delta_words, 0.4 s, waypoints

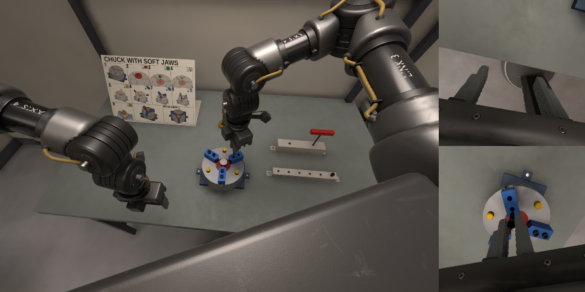R 52 516 349, 0 100 0, 41 0 -91, 11. L -199 539 162, 0 100 0, 100 0 -9, 69. Base. Head -17 56. Camera 1512, 0 83 56, 100 0 0

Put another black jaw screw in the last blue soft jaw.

R down 4 ccw 1 close 11 L near 1 tipaway 0 B500500500 E504500
